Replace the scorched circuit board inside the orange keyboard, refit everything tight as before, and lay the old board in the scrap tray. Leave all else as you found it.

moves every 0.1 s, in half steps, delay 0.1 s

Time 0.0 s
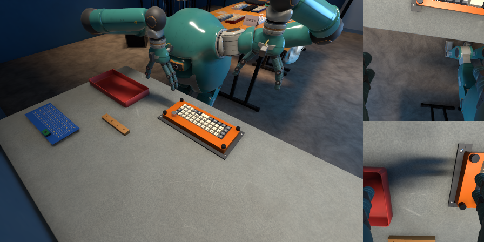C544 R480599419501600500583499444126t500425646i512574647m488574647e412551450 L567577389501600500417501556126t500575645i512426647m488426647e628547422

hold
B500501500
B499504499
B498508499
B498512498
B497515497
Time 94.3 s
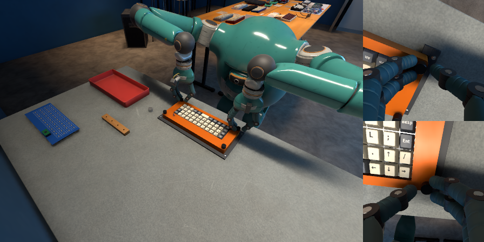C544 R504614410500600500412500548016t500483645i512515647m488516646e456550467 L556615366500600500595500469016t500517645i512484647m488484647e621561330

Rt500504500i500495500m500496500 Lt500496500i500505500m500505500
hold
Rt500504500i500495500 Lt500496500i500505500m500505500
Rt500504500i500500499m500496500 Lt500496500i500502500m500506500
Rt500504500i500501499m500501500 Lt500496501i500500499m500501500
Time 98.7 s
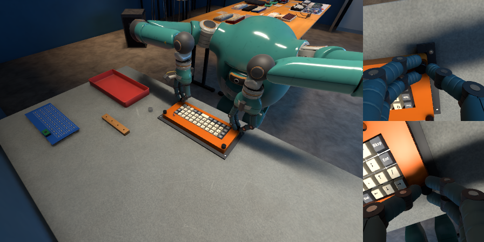C544 R503614409500600500449500586006t500489645i512511647m488512646e454563465 L556615365500600500566500425005t500512645i512489647m488490647e622546333

R498496499500594500500t500497500i500503500m500503499 L498498499501596498500t500503500i500497500m500497500
R498496499500612500500t500497500i500503500 L498498499500614500500t500504500i500497500m500496500
R497498501500614500500e500486504 L498498499502616501500i500497500m500496500e498508499
R497500501497614501500m500500501 L497500501502616501500
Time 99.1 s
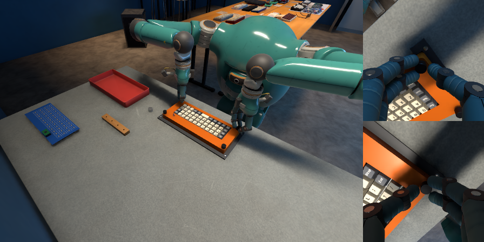C544 R503614409500600500519500598012t500485645i512514647m488515646e454562466 L556615365500600500499500400013t500515645i512485647m488486647e621549332

R497500501497614501500m500500501 L497500501500616500500m500498500
R497500501500614500500t500499500i500502499e500488504 L496500503500616500500e495508497
R498500504500616500500i500502500 L496500503500616500500
R498500504500614500500 L499500502502616501500i500501499m500500499
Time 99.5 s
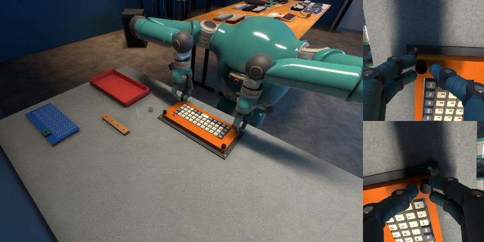C544 R502614409500600500587500549014t500484645i512515647m488515647e454559467 L555615366500600500422500437016t500517646i512483647m488484647e620551331

R498500504498614499500m500501500e501488507 L499500502502616501500e501506498
R501500503497614501500t500499500 L501500503500614500500
R501500503500616500500 L500498504499616502500
R501500503500616500500e500488504 L501500503502616501500
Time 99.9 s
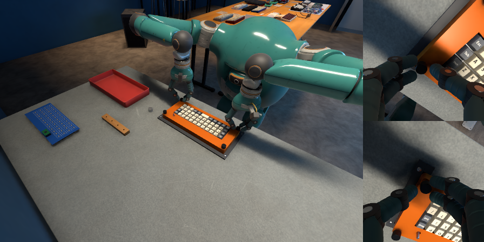C544 R502614410500600499597500476015t500484645i512516647m488515647e454558468 L555615366500600500400500509015t500517646i512484647m488484646e620553331

R501500503500614500500 L501502503500616500500
R504500502498614499500 L503502504500618500500e496506500
R504500502498616499500 L503500504500618500500
R504500502500616500500e502488501 L504500502502616501500
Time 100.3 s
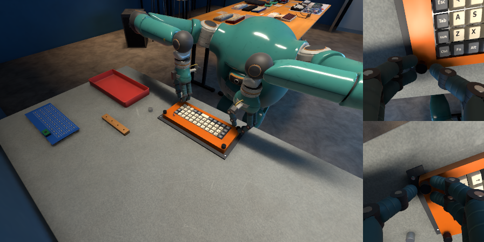C544 R503614411500600500534500406016t500483645i512516647m488516647e455555469 L555615367500600500453500588015t500517646i512484647m488484646e620556331

R504500500500614500500 L504500500502616501500
R503500499499614502500 L503500499500616500500e504508497
R503500499499614502500 L503500499500616500500
R501500498498614499500e504486500 L501500498500616500500e503506499
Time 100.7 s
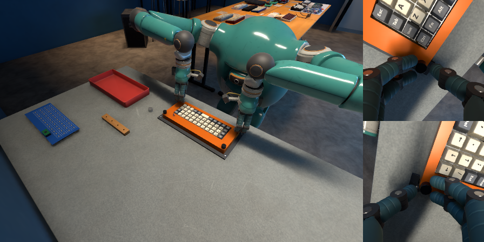C544 R504614411500600500459500409016t500483645i512516647m488516647e455553468 L556615367500600500528500596015t500517646i512484647m488484646e620557330

R502500496498616499500 L502502496500616500500
R502502496500616500500 L502500496500616500500
R502504496500606500500 L501502498500606500500e504508497
R501502498500566500500 L501504498500566500500
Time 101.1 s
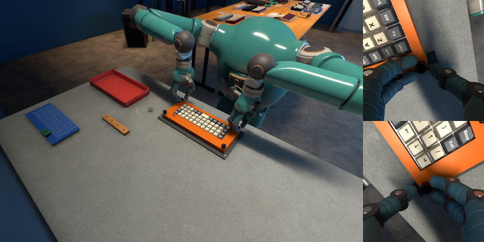C544 R504614410500600500402500482016t500483645i512516647m488516647e456551467 L556615366500600500595500530015t500517646i512484647m488484646e621560330

R500500500 L500502500500524500500
R500502500500504500500
hold
hold
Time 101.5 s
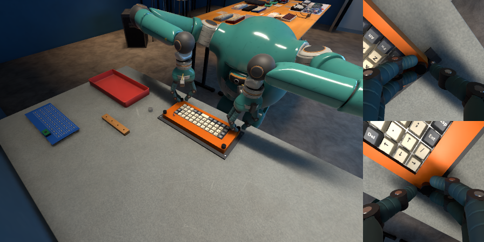C544 R504614410500600500400500502016t500483645i512516647m488516647e456550467 L556615366500600500599500511015t500517646i512484647m488484646e621560330

Rt500503501i500495500m500496500 Lt500496500i500504500m500503500
Rt500504501i500494500m500495500 Lt500495500i500505500m500504500
Rt500504500m500495500 Lt500495500m500504500
Rt500506500i500494500m500499500 Lt500495500i500505500m500504500
Rt500506499i500499499 Lt500499500i500500499m500502500
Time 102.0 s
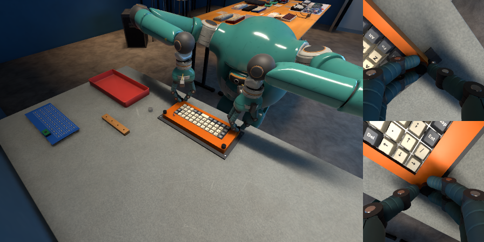C544 R504614410500600500400500502009t500487646i512512648m488513647e456550467 L556615366500600500599500511008t500513646i512488647m488487647e621560330

Rt500501499i500497499m500498499 Lt500496498i500503499m500502499
Rt500504498i500494498m500493498 Lt500492496i500506497m500505497
Rt500508496i500490496m500490496 Lt500489495i500509497m500508497
R499500502500492500500t500510495i500490496m500489496 L500500500500492500500
R501498503500452500500m500491496 L500500500500452500500
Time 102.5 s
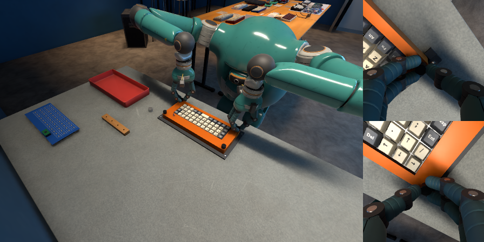C544 R504614410500600500400500501006t500488645i512510647m488512647e456550467 L556615366500600500599500512005t500511645i512489646m488488646e621560330

R501498503500410500500t500510496m500491497e499504502 L499498502500410500500
R501498503500390500500t500510496i500491496 L499498502500390500500
R498498504500388500500 L499500502500386500500e501484503
R496498503500386500500 L497500501500384500500
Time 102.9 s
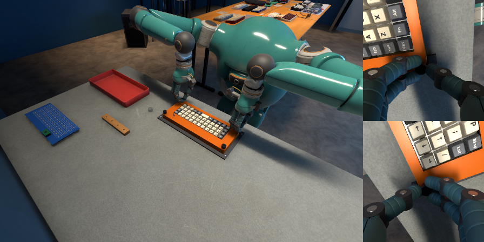C544 R504614410500600500427500431005t500489645i512509646m488511647e456552468 L556615367500600500563500578005t500511645i512490646m488489646e621558330

R496498503502386501500 L497498501500384500500
R497498501502386501500e497510501 L497500501500384500500
R496498500503386499500 L498500499498384499500
R496498500503386499500e499506502 L498498499499384497500e497486501
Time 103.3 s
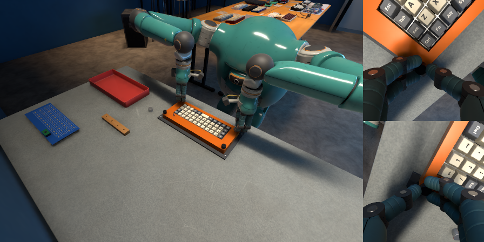C544 R503614411500600500495500400005t500489645i512509646m488511647e455554468 L555615367500600500491500600005t500511645i512490646m488489646e620557330

R496498498500386500500 L496500498500384500500
R496498498500386500500 L499500497500386500500
R497498496500386500500 L499498497500384500500e501490503
R497500496502386501500 L499500497500384500500
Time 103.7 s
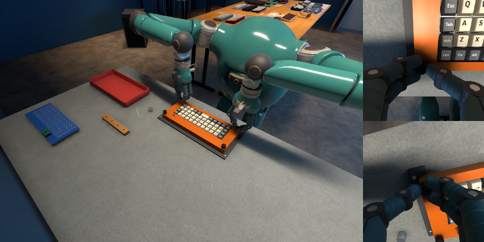C544 R503614411500600500579500439005t500489645i512509646m488511647e454557468 L555615366500600500412500547005t500511645i512490646m488489646e620555331

R500498496502386501500e500504496 L499500497500386500500e504488502
R500500496500386500500 L500500496500386500500
R500500496501386498500i500493497 L502500496498386499500
R502500496502388501500 L502500496498386499500e503484504
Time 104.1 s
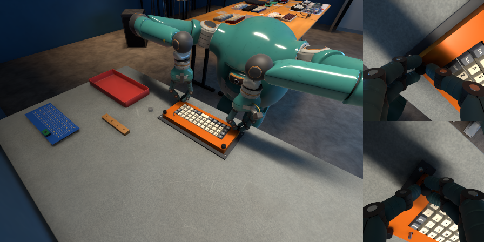C544 R502614410500600500598500521005t500489645i512509646m488511647e454559468 L555615366500600500407500463005t500511645i512490646m488489646e620553331

R502500496502388501500 L502500496500384500500
R504500497500388500500e500508496 L503500499500386500500
R504500497501386498500 L503500499500384500500
R504500497501386498500 L503500499500386500500
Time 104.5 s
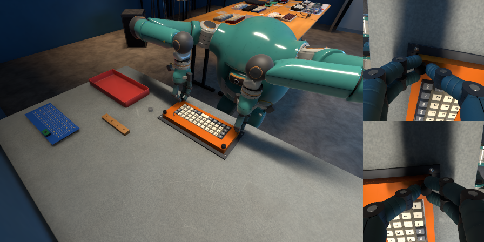C544 R503614409500600500548500588005t500489645i512509646m488511647e454561466 L555615365500600500469500405005t500511645i512490646m488489646e621550332

R505500498500386500500e500506496 L504500500500386500500
R504500500500386500500 L504500500500384500500e502486505
R504500500502394501500 L504498502500392500500
R503500499502434501500 L502500501500434500500
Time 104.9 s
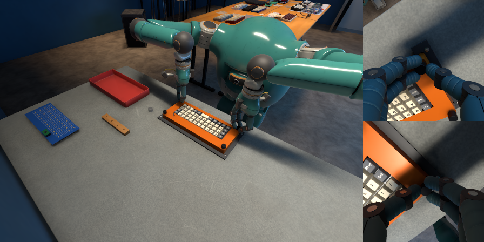C544 R503614409500600500466500594005t500489645i512509646m488511647e454563465 L556615365500600500551500414005t500511645i512490646m488489646e622548332

R502500501500478500500 L500500500500478500500
hold
Rt500510495i500494498m500490496
Rt500508497i500495499m500493497 Lt500493497i500505498m500505498
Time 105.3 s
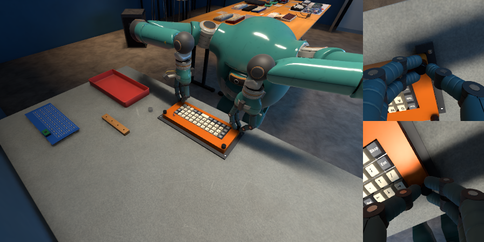C544 R503614409500600500457500590005t500489645i512509646m488511647e454564465 L556615365500600500559500419005t500511645i512490646m488489646e622548332

Rt500503499i500498499m500498499 Lt500498499i500502499m500502499
Rt500499500i500500499m500501500 Lt500501500i500499500m500499500
Rt500498500i500502499m500502500 Lt500502500i500498500m500498500
Rt500497500i500503500m500503500 Lt500503500i500497500m500497500
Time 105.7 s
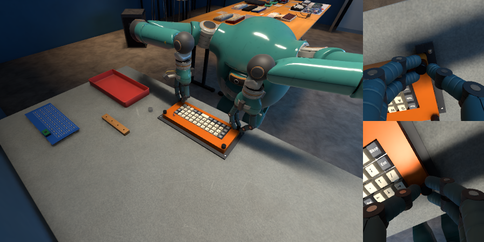C544 R503614409500600500457500591008t500487645i512511646m488513647e454564465 L556615365500600500559500419008t500513645i512488647m488487646e622548332

Rt500496500i500504500m500504500 Lt500504500i500496500m500496500
Rt500494500i500507500m500506500 Lt500506500i500493500m500493500
Ri500508500 Li500495500m500496500
Ri500505500m500503499
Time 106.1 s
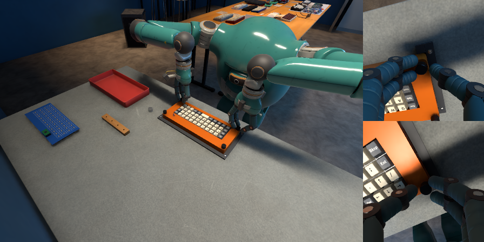C544 R504614409500600500458500591019t500482645i512517646m488518647e454564465 L556615365500600500559500419019t500518645i512483647m488482646e622548332

Ri500501500
hold
Ri500499500
R499498502 L499498502
R499496502 L499496502
R500492500 L500492500500502500500
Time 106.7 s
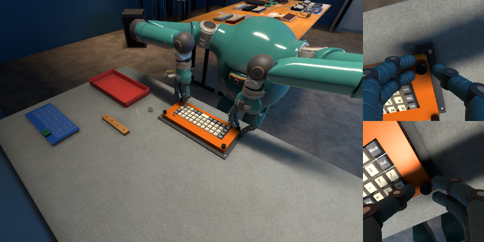C544 R503614409500600500458500591021t500481645i512518646m488519646e454563466 L556615366500600500559500419021t500519645i512482647m488481646e622547333

R501478498500508500500 L501478498500510500500
R500466496500518500500 L497466496500522500500
R497472487500534500500 L489472494501540498500
R497484480500544500500 L481484493501548498500
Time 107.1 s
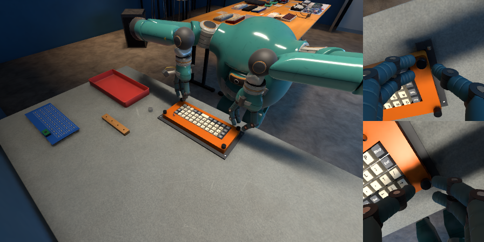C544 R503609409500600500467500594021t500481645i512518646m488519646e455561464 L555610365500600500548500412021t500519645i512482647m488481646e622546333

R497494485500530500500 L485494494500532500500
R498498495 L494498499500512500500
hold
hold
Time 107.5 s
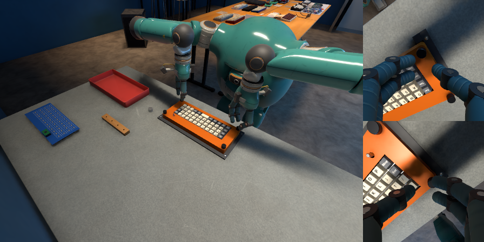C544 R503607406500600500484500599021t500481645i512518646m488519646e455560463 L553608364500600500530500405021t500519645i512482647m488481646e620546333

R499500493500510500500t500495500i500505500m500504500 L495502497500510500500t500504500i500496500m500496500e497496501
R497500487500522500500t500487500i500513500m500513500 L489502494500524500500t500513500i500487500m500487500e493496501
R498502483500534500500t500479500i500521500m500520500 L483500494500538500500t500521500i500479500m500479500
R495502479500542500500t500474500i500526500m500526500e506490488 L479500493502548501500t500526500i500474500m500474500
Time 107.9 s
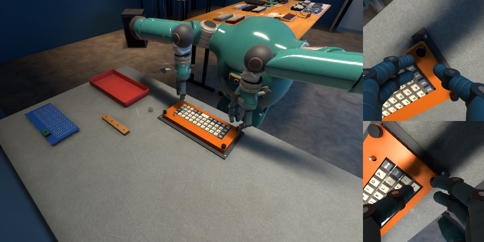C544 R503607405500600500495500600036t500473646i512525646m488526646e456560461 L551608364501600500518500402034t500527646i512475647m488475647e618546333

R494500477500546500500t500472500i500528500m500528500 L477500493502552501500t500527500i500472500m500472500
R495498475500548500500t500472500i500529500m500529500 L477500493500554500500t500528500i500472500m500472500
R497500476500548500500t500472500i500528500m500528500 L475500492500554500500t500528499i500472499m500472499
R494502477500548500500i500520499m500520499 L475500492502554501500t500518500i500481500m500482500
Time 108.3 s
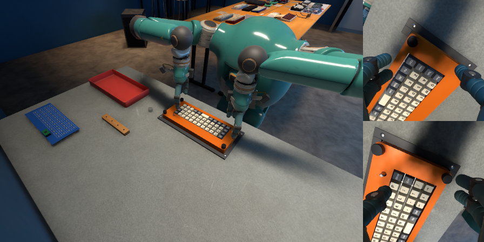C544 R501607399501600501531499595102t500440646i512559647m488559647e457559458 L546608362501600501478501403100t500559646i512442648m488442647e613549333

R496504478500548500500t500489499i500511499m500511499 L478502491502554501500i500488499m500488499
R497510480500544500500 L480506492500552500500t500504500
R497524487500528500500 L485522494500536500500m500498500e487508500
R498538495500512500500e499510497 L492538498500518500500
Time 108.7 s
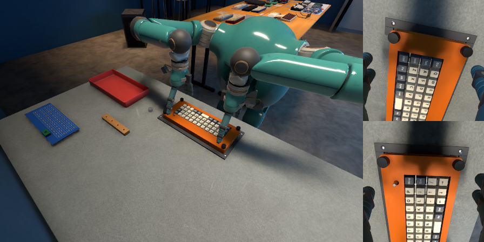C544 R501609395501600501560498580126t500425646i512574646m488574646e458560455 L542610360501600501443502418126t500574646i512426647m488426646e610551333

R501540498 L497542501499508502500
R500534500 L500536500
R500526500 L500526500500502500500
R500514500500500500500 L500516500
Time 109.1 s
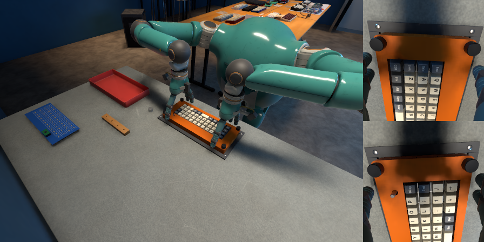C544 R500616394501600501563498578126t500424645i512574646m488574646e457562455 L541617360501600501438501422126t500575646i512426647m488426647e609554332

R500504500
L500502500
hold
R500500500
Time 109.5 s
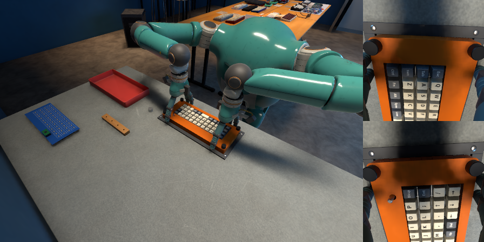C544 R500618394501600501563498578126t500424645i512574646m488574646e457563455 L541619360501600501437501422126t500575646i512426647m488426647e609555332

Rt500505500i500495500m500495500 Lt500496500i500504500m500504500
Rt500512500i500487500m500487500 Lt500488500i500512500m500512500
Rt500512500m500487500 Li500512500
R500500500t500510503i500496502m500495502 Lt500493502i500504501m500503501
Rt500523507i500485506m500484506 Lt500477506i500515505m500515505
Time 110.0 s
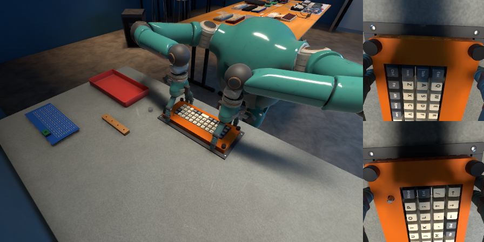C544 R500618394501600501563498578124t500428644i512569645m488569645e457563455 L541620360501600501437501422124t500572644i512431645m488431646e609555332

Rt500540506i500471506m500470506 L500498500t500460506i500529506m500528506
Rt500544504i500463505m500463505 Lt500455504i500536506m500535506
Rt500545502i500463504m500462504 L500496500503500499500t500455503i500537504m500537504
R500498500503500499500 L500494500t500454501
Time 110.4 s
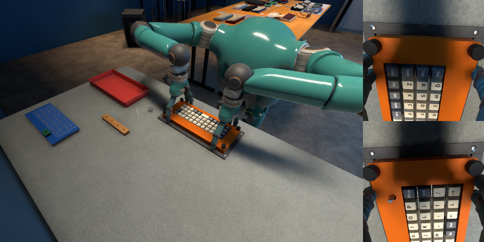C544 R500618394501600501563499578122t500430646i512569647m488569647e457563455 L541619360501600502437502422122t500570646i512431647m488431647e609555332

R500498500504500497500 L500494500504500497500
hold
R500498500501500498500 L500496500
hold
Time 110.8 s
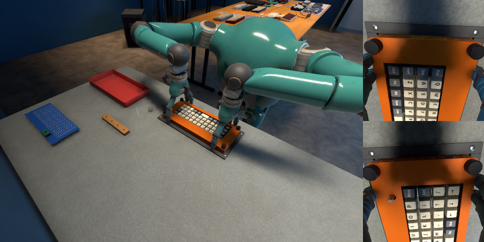C544 R501618394502600503563496578122t500431647i512569647m488569647e457563455 L541618360502600503438504422121t500570646i512431647m488431647e609555332

hold
R500498500 L500496500
hold
R500498500
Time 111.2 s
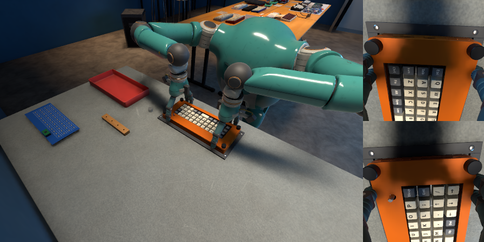C544 R501617394503600503563496578121t500431647i512569647m488569647e457563455 L541618360503600503438504422121t500570646i512431647m488431647e609555332

R500498500 L500498500
R500496500 L500496500
hold
hold
R500498500 L500498500
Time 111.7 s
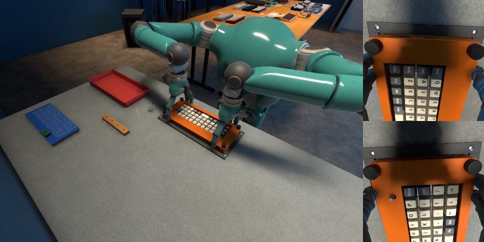C544 R500617394502600503563496578122t500431647i512569647m488569647e457563455 L541618360503600503438504422121t500570646i512431647m488431647e609555332

R500496500 L500496500
hold
L500496500
R500496500 L500496500
L500496500499500502500
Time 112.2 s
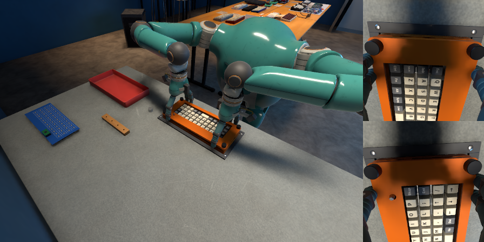C544 R500617394503600503563496578122t500431646i512569647m488569647e457563455 L541617360503600503438504422121t500570646i512431647m488431647e609554332

R500496500499500502500
L499498502497500501500
hold
R500498500 L500498500499500502500
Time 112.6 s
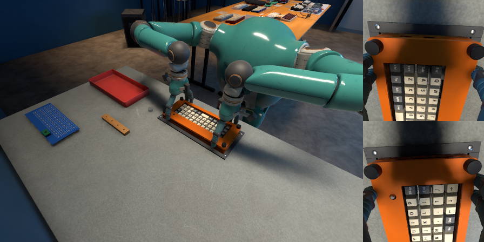C544 R500616394502600502563497578122t500431646i512569647m488569647e458562455 L541617360502600502438503422121t500570646i512431647m488431647e609554332

hold
R502498501
hold
R500492500 L500492500
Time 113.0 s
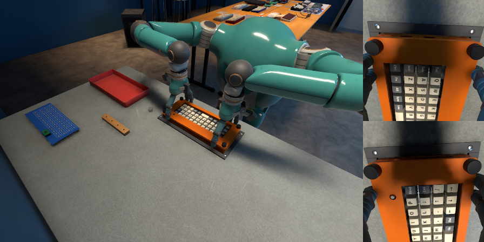C544 R500616394501600502563498578122t500431646i512569647m488569647e458562455 L541617360502600502438503422121t500570646i512431647m488431647e609554332

R500476500500500500500 L500478500497500501500
R497466494 L496468491
R490470477 L488468476
R479480453500498500500 L476478454499500502500
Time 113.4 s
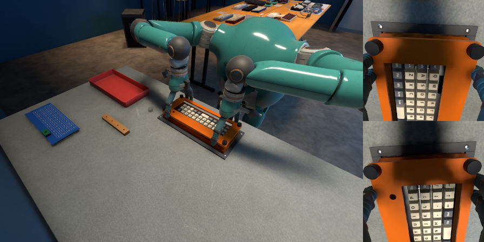C544 R500611393501600501563498578122t500431646i512569647m488569647e458560454 L540612359501600502437502422121t500570646i512431647m488431647e609552332

R467494429 L464494430
R461504414e527502448 L456504414e478506502
R459506409 L455506409
R459506409 L454504411
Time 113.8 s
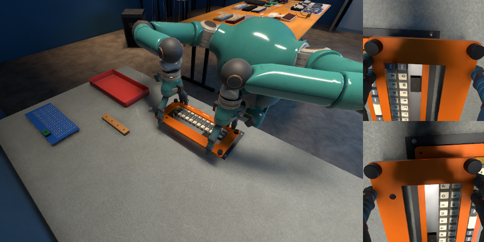C544 R493610379501600501563498578122t500430646i512569647m488569647e462560447 L534611345502600502437503422121t500570646i512431647m488431647e606553333

R459508409 L454506411
R462512417 L459510418496500503500
R470524435 L468524436
R484536458 L478536459
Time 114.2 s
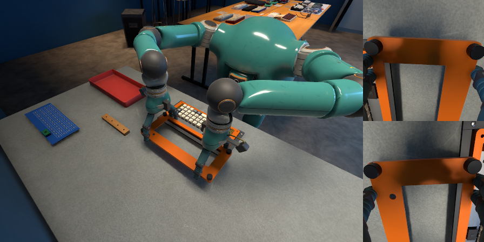C544 R484612360502600502563498578122t500430646i512569647m488569647e471563433 L524613326502600502437502422121t500569646i512431647m488431647e597556334

R492546480 L489542483
R500542496e501512498 L496538495
R503526499e499504502 L497524501
R502512501e499504502 L499512502
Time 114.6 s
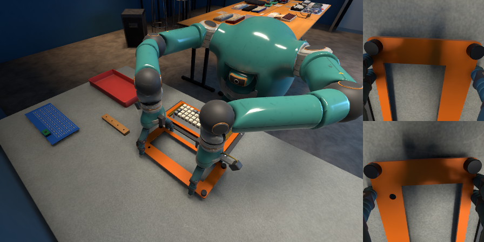C544 R481621354501600501563499578122t500430646i512569647m488569647e474566429 L522622320502600501437502422121t500569646i512431647m488431647e593562335

Re500504500
hold
hold
Rt500536503i500471504m500471504 L499500502502500501500t500463503i500530504m500529504
Rt500514503i500489503m500489503 Lt500486503i500511503m500511503
